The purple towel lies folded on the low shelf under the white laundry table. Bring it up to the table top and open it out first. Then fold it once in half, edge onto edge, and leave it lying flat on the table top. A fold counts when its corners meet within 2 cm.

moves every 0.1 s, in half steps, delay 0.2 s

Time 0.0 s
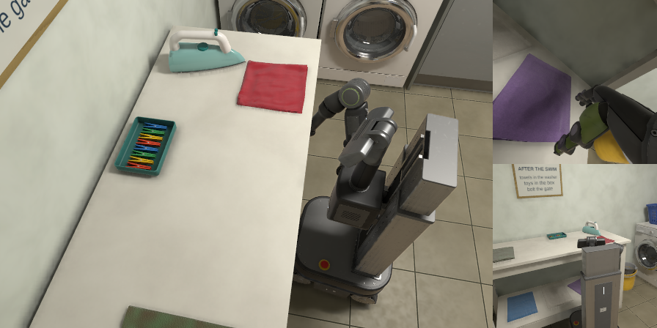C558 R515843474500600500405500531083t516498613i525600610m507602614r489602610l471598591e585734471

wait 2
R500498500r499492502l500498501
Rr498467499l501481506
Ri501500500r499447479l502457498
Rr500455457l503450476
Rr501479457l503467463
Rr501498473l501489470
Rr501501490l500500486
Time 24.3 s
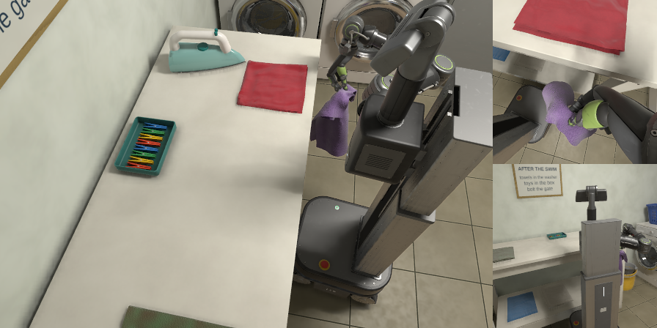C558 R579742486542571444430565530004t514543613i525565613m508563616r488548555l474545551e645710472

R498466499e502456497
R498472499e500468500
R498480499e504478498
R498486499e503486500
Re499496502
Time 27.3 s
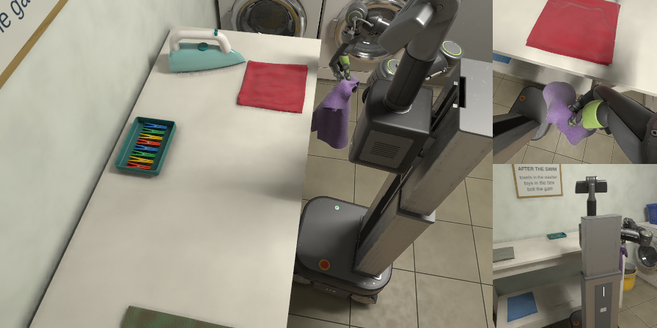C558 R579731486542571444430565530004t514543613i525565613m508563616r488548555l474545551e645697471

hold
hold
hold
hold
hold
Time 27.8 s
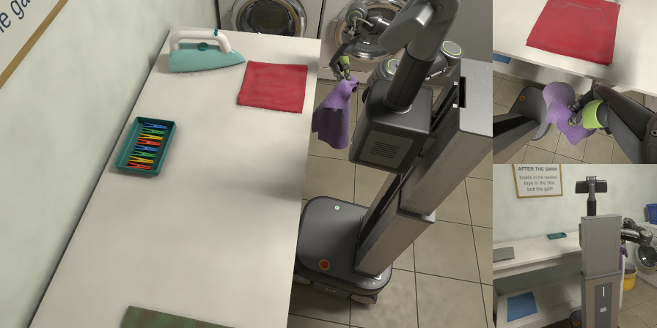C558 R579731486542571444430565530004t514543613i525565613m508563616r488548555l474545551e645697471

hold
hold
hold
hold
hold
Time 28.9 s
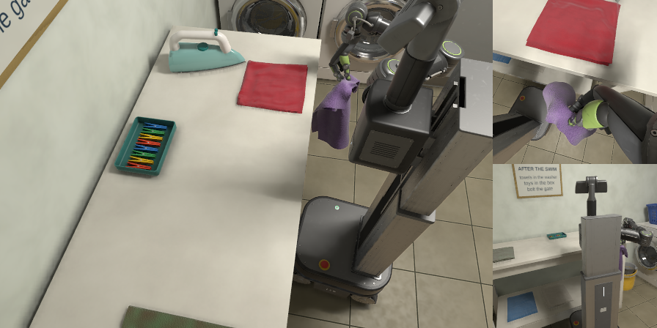C558 R579731486542571444430565530004t514543613i525565613m508563616r488548555l474545551e645697471

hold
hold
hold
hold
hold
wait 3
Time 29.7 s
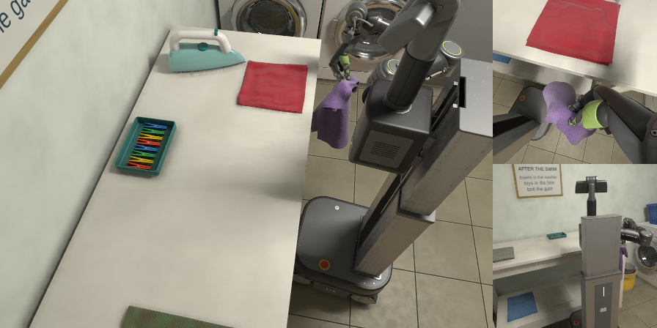C558 R579731486542571444430565530004t514543613i525565613m508563616r488548555l474545551e645697471

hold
R490480497504498505500
R478458496507494510500
R465434493512490517500
R457416490516488522500
R456402485515488526500
R462394481515488529500e476498532
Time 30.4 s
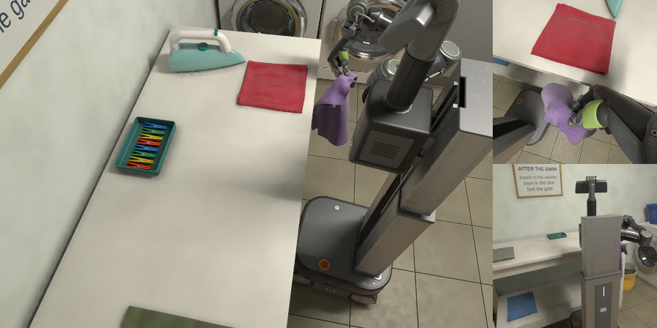C558 R574721486538578451423556531004t514544613i525565613m508563617r488548555l474545551e643699475

R470392477513490532500
R479392471512492534500
R487390468511494536500
R493392467509494537500m496475488
R495392464508494536500e474486528
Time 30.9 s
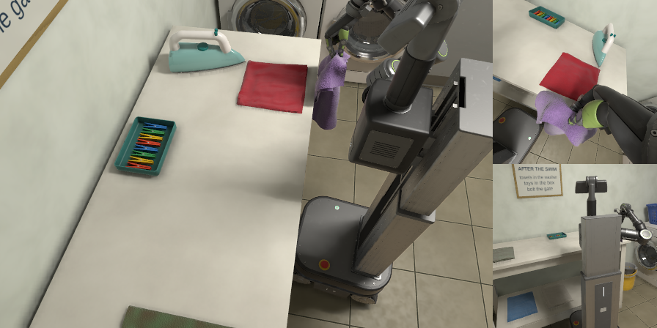C558 R566697482520591464410531529004t515545613i525566613m508564617r488548555l474545551e637699482

R496392462507494538500e471478528
R496392462507494538500e467474530
R495394464507494538500e460472533
R495394464508494536500e451464535
R493394462509494537500m496474487e442458534
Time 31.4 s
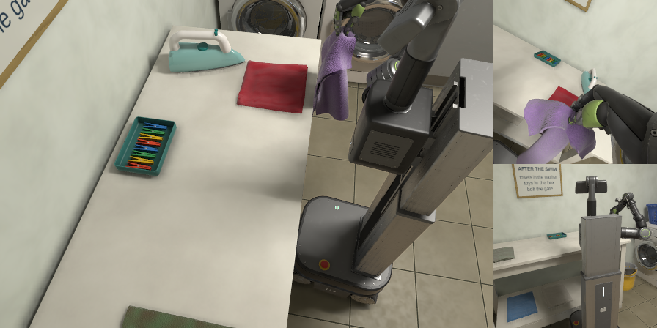C558 R564666472487595473403494525003t516546612i525566613m508565617r488548555l474545551e626693491

R490396460509494537500e440450530
R483400460508494536500
R464410455509496532500
R445424451511496526500e456442505
R421446448511498518500
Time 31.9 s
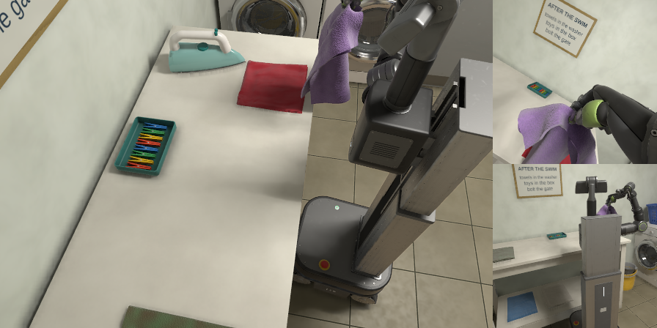C558 R561642464461589479409464519003t516547612i524566613m508565618r488548555l474545551e614682498

R407466450509498512500
R399480451508498506500
R398486453508500503500
R395490453508500503500
R396490451508500503500
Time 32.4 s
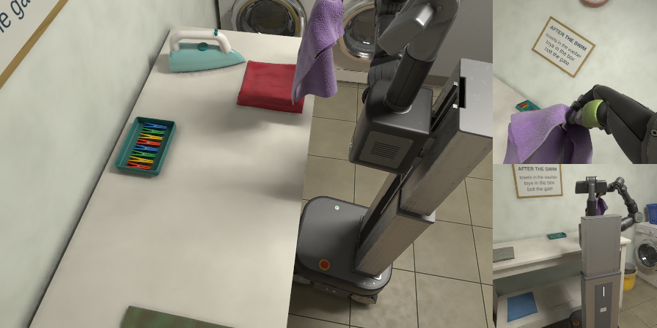C558 R539628450449585486414450512003t516547612i524567613m508565618r488548555l474545551e599665497

R396490451508500503500
R398490453508500503500
R398488453509500502500
R398488453509500502500
R398490453508500503500
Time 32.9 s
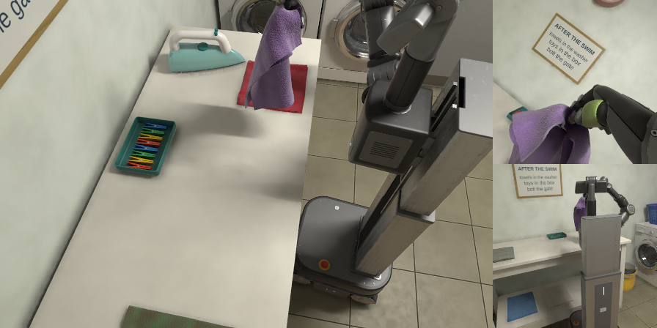C558 R515626440448585491414449509003t516547612i524567613m508565618r488548555l474545551e586655492

R399490451509498504500
R403492449508498506500
R405496443504498508500
R411504435501498508500e440492450
R416510429499496512500
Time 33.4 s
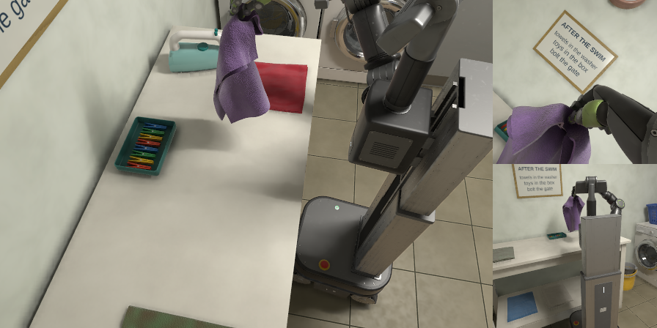C558 R486624426447585498415447504002t516547612i524567613m508565618r488548555l474545551e567645477

R422516421496494515500
R429520418495494516500
R436522416492494517500
R437524414492494517500
R435526413492492517500
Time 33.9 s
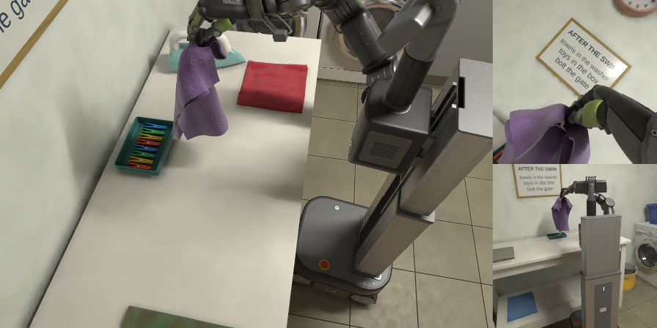C558 R466627409440580495420440502002t516547612i524567613m508565618r488548555l474545551e556645466

R437526414492492517500
R436526416491492518500
R437524417491494518500
R439524418492494517500
R444522425492494517500e468538423
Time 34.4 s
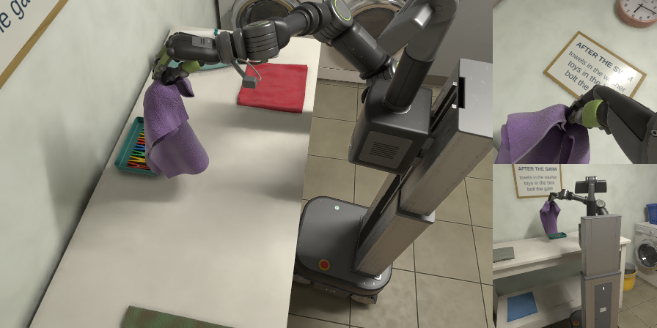C558 R449634386430570486429430501002t516548612i524567613m508565618r488548555l474545551e546648451

R455516441495496514500
R469510459496496509500
R486502482
R497498498498500503500
hold
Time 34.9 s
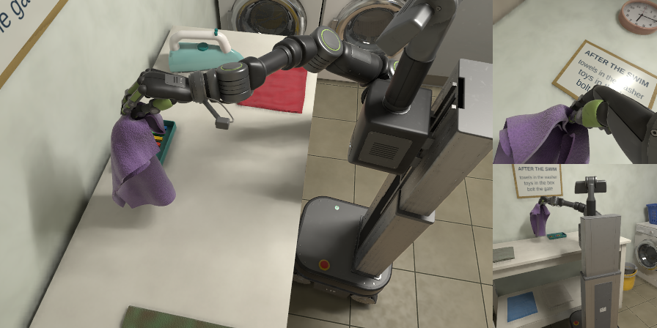C558 R436639369424562479437422501002t516548612i525567613m508565618r488548555l474545551e540655432

R502498501
hold
R503498500500500503500
hold
hold
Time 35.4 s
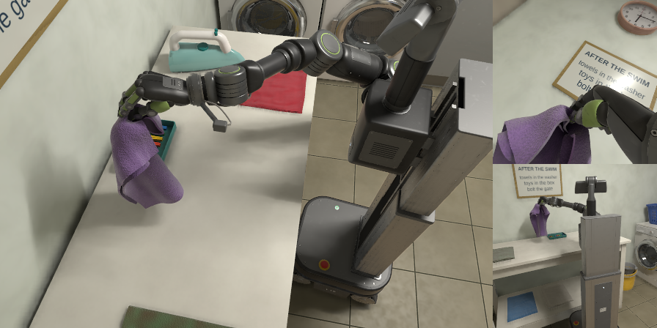C558 R435639368423560479438422502002t516548612i525567613m508565618r488548555l474545551e539656431

hold
hold
hold
hold
hold
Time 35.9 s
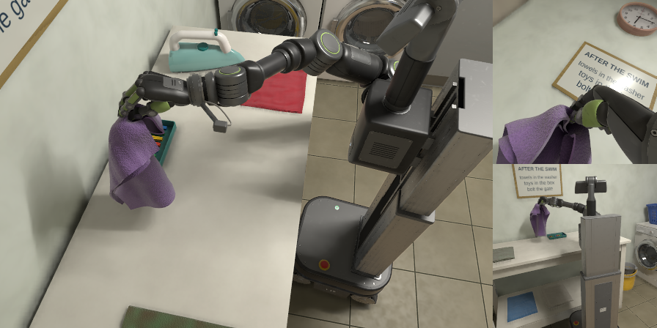C558 R435639368423560479438421501002t516548612i525567613m508565618r488548555l474545551e539656431

hold
hold
hold
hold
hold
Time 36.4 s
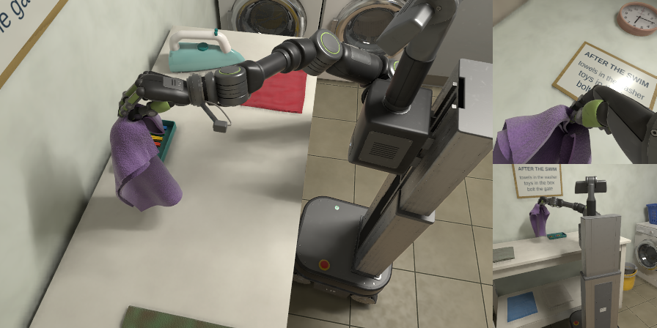C558 R435639368423560479438421501002t516548612i525567613m508565618r488548555l474545551e539656431

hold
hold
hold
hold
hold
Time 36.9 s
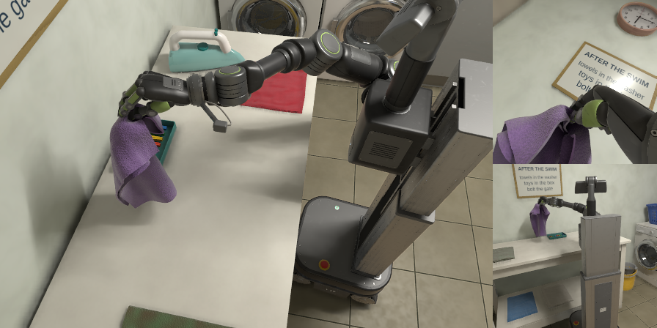C558 R435639368423560479438421501002t516548612i525567613m508565618r488548555l474545551e539656431

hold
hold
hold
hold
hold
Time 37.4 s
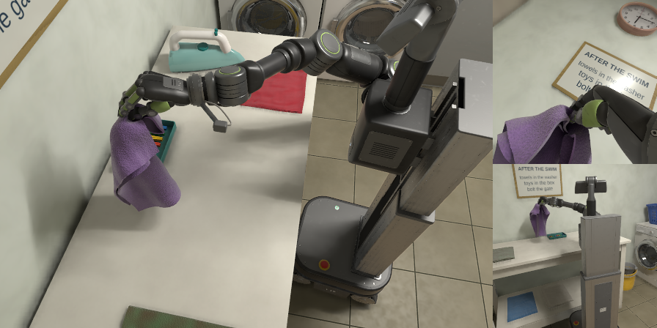C558 R435639368423560479438421501002t516548612i525567613m508565618r488548555l474545551e539656431

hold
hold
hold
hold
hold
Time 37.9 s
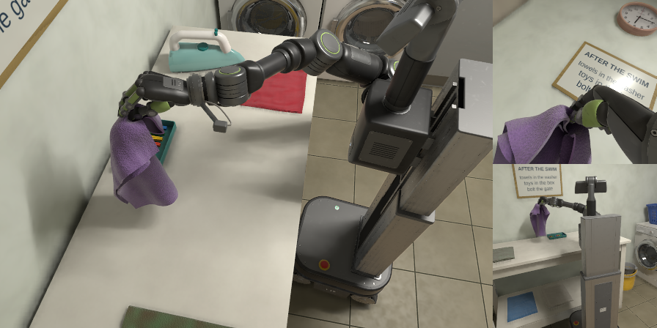C558 R435639368423560479438421501002t516548612i525567613m508565618r488548555l474545551e539656431

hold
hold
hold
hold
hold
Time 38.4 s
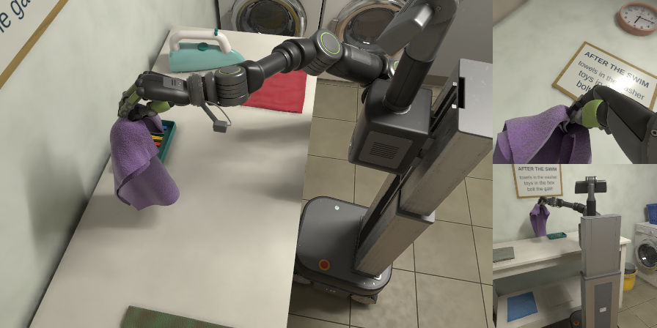C558 R435639368423560479438421501002t516548612i525567613m508565618r488548555l474545551e539656431

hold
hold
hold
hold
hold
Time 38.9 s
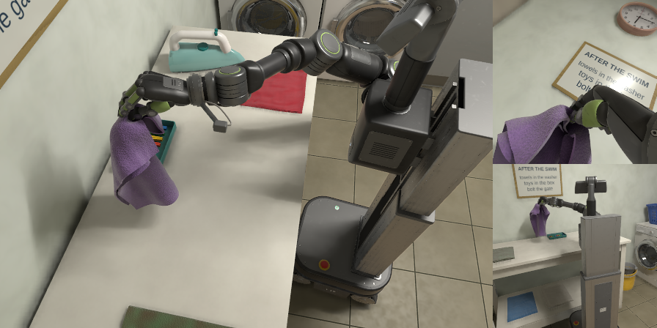C558 R435639368423560479438421501002t516548612i525567613m508565618r488548555l474545551e539656431

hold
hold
R504518498501502496500
R508540496502502491500
R516558495502502487500
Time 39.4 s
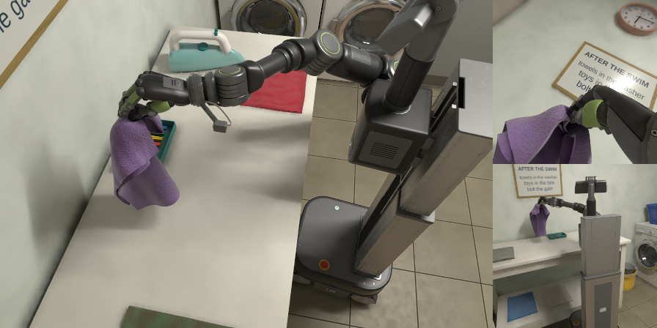C558 R435640368423560479438421502002t516548612i525567613m508565618r488548555l474545551e539656432

R524566495500504483500
R533568493500506480500
R540566490503506477500
R548558489502504474500
R553552490502504471500
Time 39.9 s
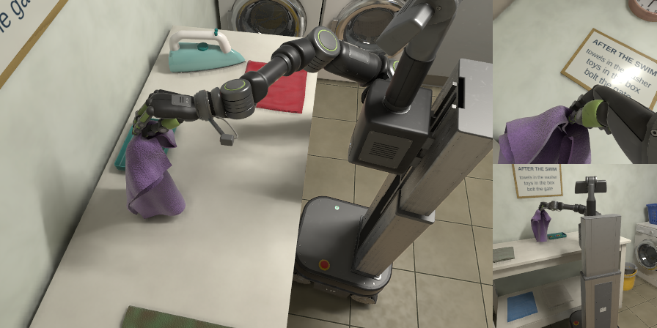C558 R441656367432571482428431503002t516547612i525567613m508565618r488548555l474545551e539656436

R556548489502504471500
R558546489502504471500e498502506
R558540489502504471500
R558538489501502473500
R560536488499502472500
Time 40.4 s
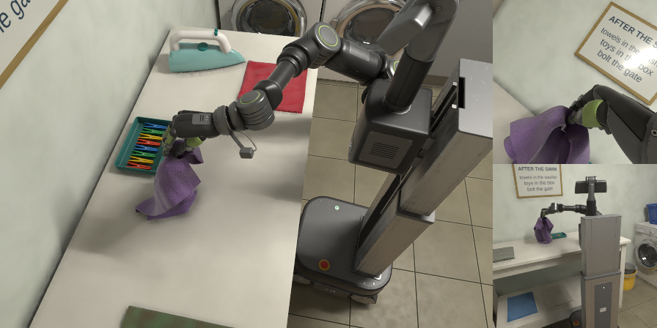C558 R453669364449584485414449505003t516547612i525567613m508565618r488548555l474545551e539656438

R561534489500502470500
R561532489500502470500
R561530489499500472500
R560530488499500472500
R561530489500500470500
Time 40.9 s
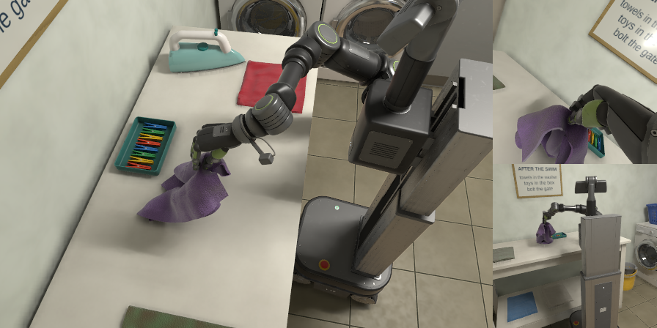C558 R471680361473595485404474507003t516546612i524566613m508564617r488548555l474545551e539656439

R562530487500500470500
R561528489501500473500t506532482
R561530489501502473500
R558532489499502472500
R558540489499500472500
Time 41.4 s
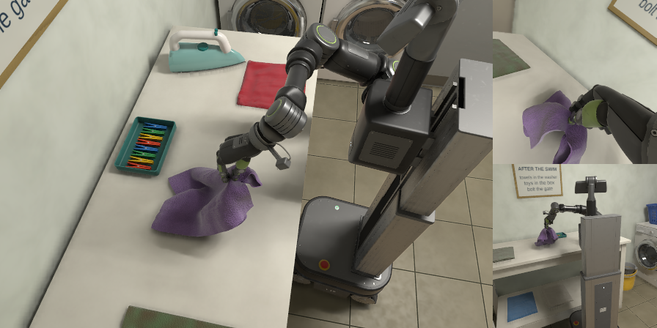C558 R487688358498599485400499508003t516545613i524565613m508563617r488548555l474545551e538657438

R558546489501500473500
R556554489499500474500
R549560492499500479500
R543566493499500482500
R538566493499500484500e486536502
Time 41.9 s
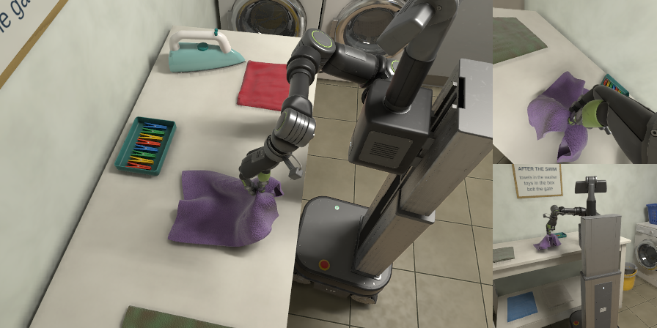C558 R501698356519597484402521508003t516545613i524565613m508563617r488548555l474545551e536661438

R532558494500500487500e489532502
R524544495500500490500
R514524498499500494500
hold
hold
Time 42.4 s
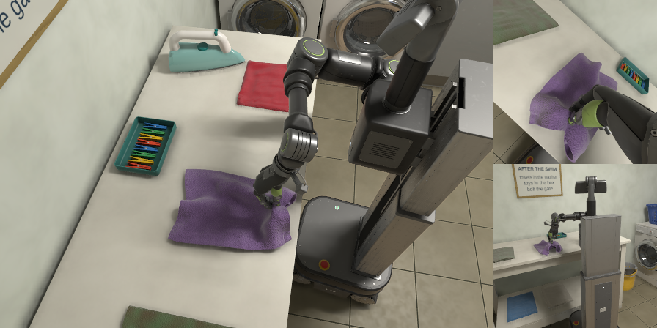C558 R511715354532593484406533508003t516545613i524564613m508563617r488548555l474545551e533668439

hold
hold
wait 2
R500510500500500503500
R500522500502500507500
R498530499504500511500
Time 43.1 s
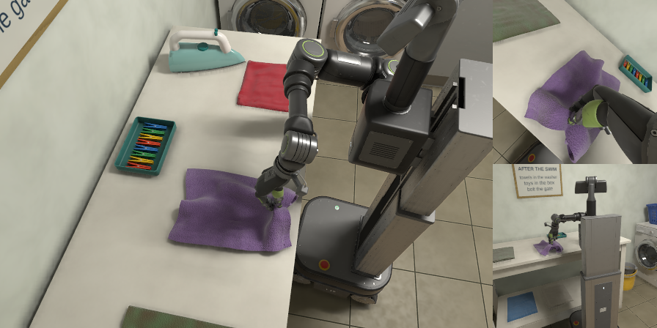C558 R511715354532593483406534508003t516545613i524564613m508563617r488548555l474545551e533669439

R498534499503502512500
R500534500504502515500
R500534500505500514500
R500530500503500512500
R500526500503500510500
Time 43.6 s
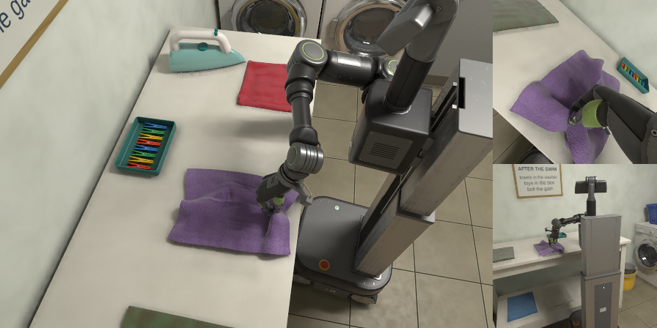C558 R510725354521597487403522509003t516545613i524565613m508563617r488548555l474545551e533669437

R500516500
R500506500500500503500
hold
hold
hold
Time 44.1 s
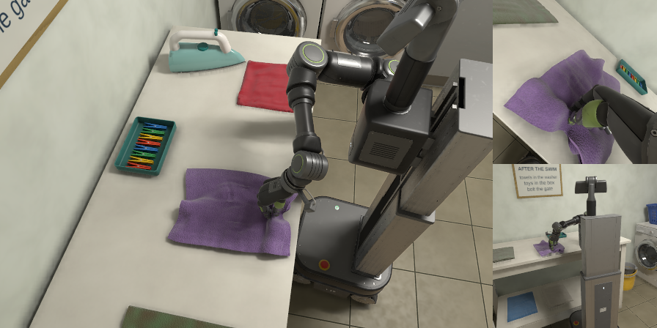C558 R510728354516598488402517510003t516545613i524565613m508563617r488548555l474545551e533669437

hold
hold
R500502500
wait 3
Rt505527486i500492498m497479490
Rt502508496i500502501m499495496r500499503l501499502
Rt500483501i501514501m499513498r500499507l500499505
Rt500472501i501517501m498517499r500500505l500499506
Rt500470500i501516500m498519498r500500503
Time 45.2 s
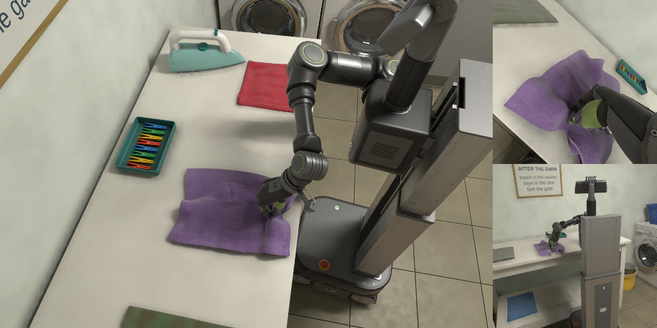C558 R510728354516598488402517510008t516543613i525569614m508566616r488547558l475544553e533669437

Rt500481500i500507500m499512499r500499503
Rt500493500m500508499r500499503l500500501
Rt500499500m500505499
Rt500501500
hold
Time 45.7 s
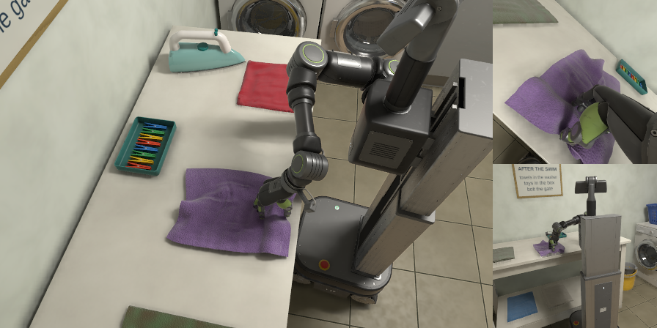C558 R510728354516598488402517510052t516516614i526583614m506584614r488546563l474544558e533669436

Rm500501500
hold
Rm501499501
hold
Rm501499501
Rm500499500
Rm500498500
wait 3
R502484501
R502464501m499500500
R501446498500498497500
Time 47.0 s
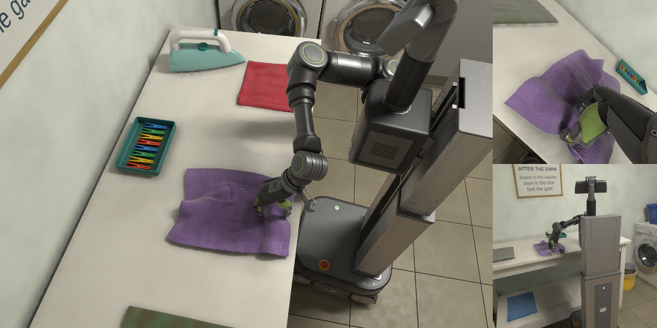C558 R510728354516598488402517510050t516517614i526583614m507583614r488546564l474544558e533669437

R499436494501492496500
R500438490500486493500
R501448486498480489500
R500454483497474488500
R499454482498470486500
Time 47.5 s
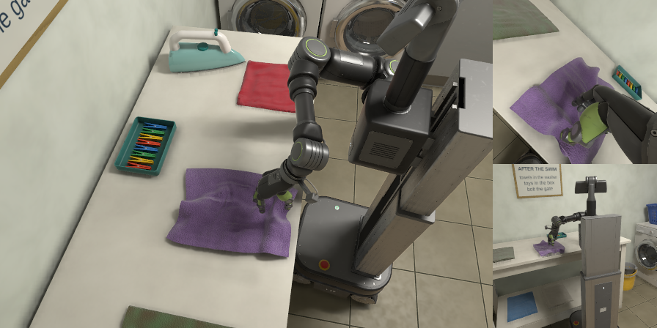C558 R510714353521597489402521503050t516517614i526583614m506583614r488546564l474544558e534665437

R500458483498472486500
R500462483498474489500
R501470486499480492500
R502480491499486494500
R501490496498494496500
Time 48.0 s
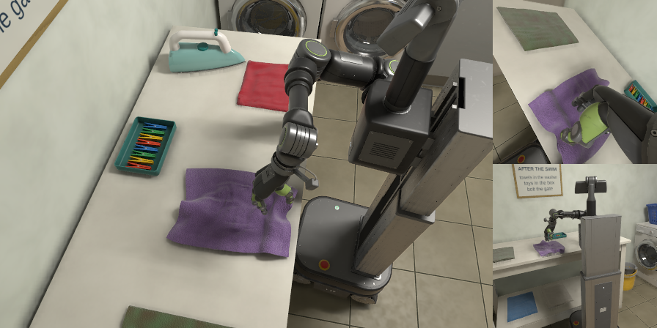C558 R510703349534594494408532479050t516517614i526583614m506583614r488546564l474544558e534666434

R501496498
hold
hold
hold
R498500496499502502500
R497500490495506504500
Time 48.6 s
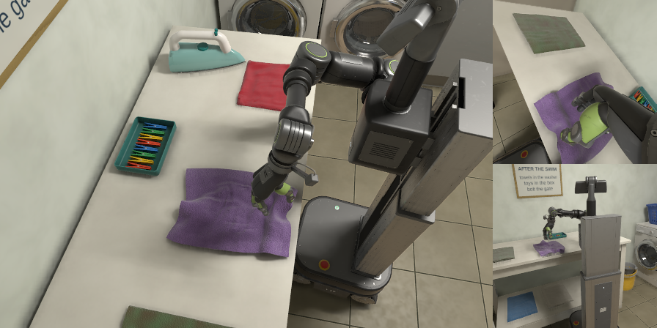C558 R511702348536593495409534475050t516517614i525583614m506583614r488546564l474544558e534666433

R496500482491508506500
R495500474486512509500
R494500465480514510500
R494498458474516511500
R495496451469518511500
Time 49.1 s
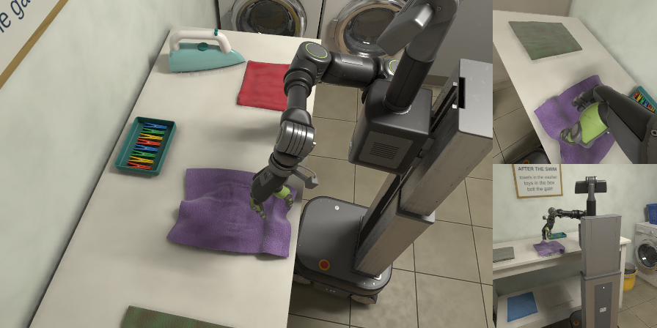C558 R509702344532594487407529479050t516517614i526583614m506583614r488546564l474544558e534666433

R499492444464518511500
R507486438457516510500
R516480432452514507500
R528474431446510502500
R542470429442504497500
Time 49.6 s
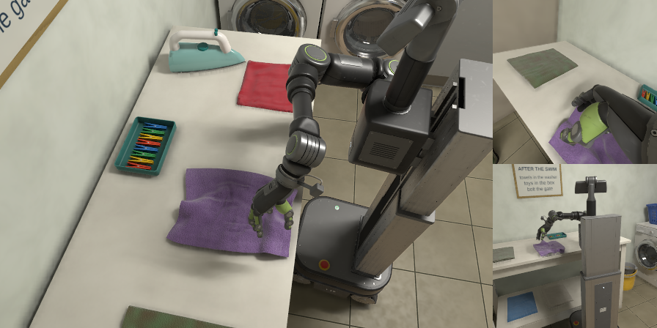C558 R509700328518586452402514487050t516517614i525583614m506583614r488546564l474544558e534668432

R558466431437498490500e496514499
R570466438438492483500e498508503
R571470453440488477500e497508508
R557474471443480477500e494516518
R536464485449472494500e495512524
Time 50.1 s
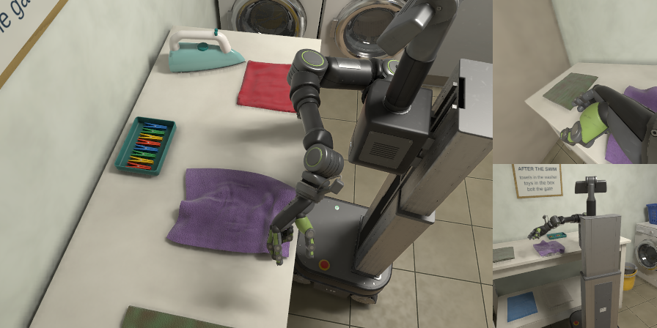C558 R522691310524549416403514480050t516517614i525583614m506583614r488546564l474544558e533671431

R523452493460468523500e499498514
R524448495471466541500e501492508
R531458499480464550500e501494508
R538476503487462550500e501496506
R544498508497460550500
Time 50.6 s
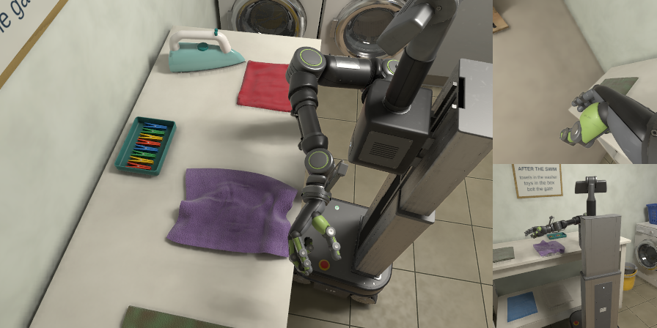C558 R532679306545522414413491452050t516517614i525583614m506583614r488546564l474544558e533671435

R550518513507460550500
R554532515514460548500e503490500
R552546517521460546500e502494494
R540560520526466545500e502496494
R525568524531472546500e502496491
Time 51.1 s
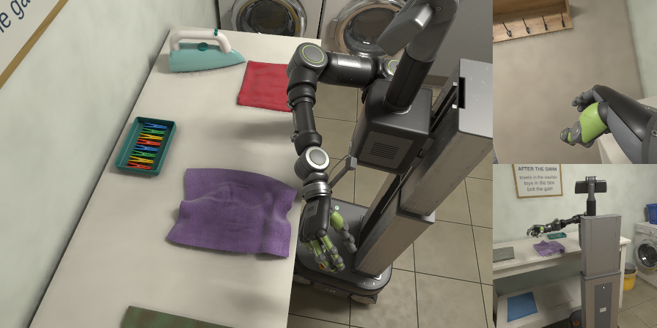C558 R544682309558544432443462427050t516517614i525583614m506583614r488546564l474544558e533669435

R507570528536478545500e503492492
R487570530538486546500e503490492
R471568531536492545500e504490495
R460560533536498542500e505488494
R451552531534502541500e504492495
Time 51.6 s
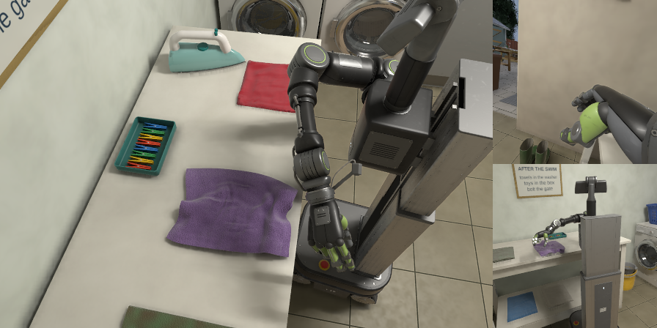C558 R547702317542584466478473406050t516517614i525583614m506583614r488546564l474544558e534667434

R444542531530506540500e502494494
R441532528527510538500e504492495
R442522527523512535500e504492495
R446514525520512533500e502496494
R451508521517510528500e502496494
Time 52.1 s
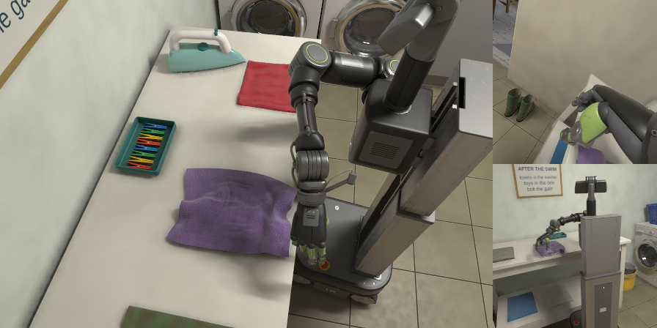C558 R534714325512599489480491402050t516517614i525583614m506583614r488546564l474544558e534666433

R458504519513510522500e502496494
R466500515510510520500e502496497
R474498511508508516500e502496497
R482498507504504511500e501498498
R489498504
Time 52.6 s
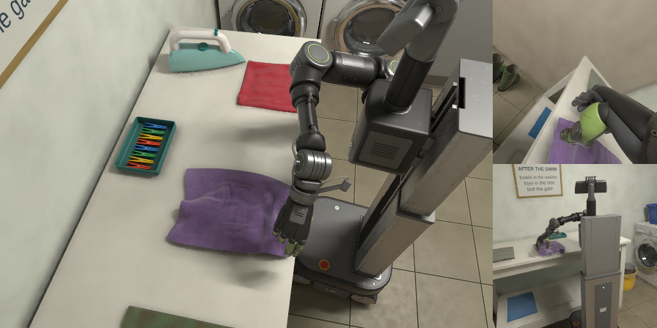C558 R521716330488599503471499404050t516517614i525583614m506583614r488546564l474544558e535665432

R496500502502502501500
hold
hold
hold
R498508499500494497500
